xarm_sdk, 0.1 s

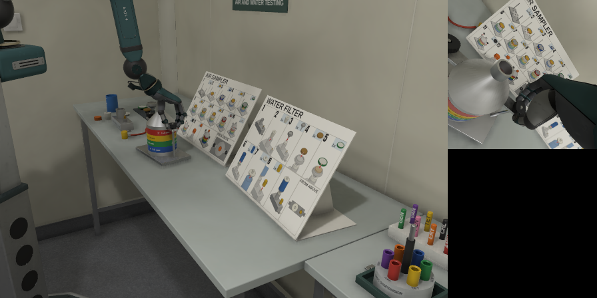R 393 -370 992, -9 -13 -99, 80 -60 0, 22, tips 12 29 124, 24 65 125, 6 66 125. Base. Camera -800 -1024 1412, 87 33 -36, 36 -93 0
arm.set_servo_cartesian([392.8, -369.9, 992.1, 179.9, 9.1, 53.0])
arm.set_gripper_position(190)
arm.move_thumb(11.7, 29.1, 123.7)
arm.move_index(23.8, 65.5, 125.0)
arm.move_middle(6.1, 65.8, 125.1)
base.move(0.0, 0.0, 0.0)

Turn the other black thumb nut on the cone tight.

arm.set_servo_cartesian([392.0, -370.2, 992.6, 180.0, 3.3, 45.0])
arm.set_gripper_position(50)
arm.move_thumb(19.2, 56.1, 113.8)
arm.move_index(21.8, 53.7, 121.5)
arm.move_middle(5.4, 52.2, 119.6)
base.move(-0.2, 0.0, 0.0)
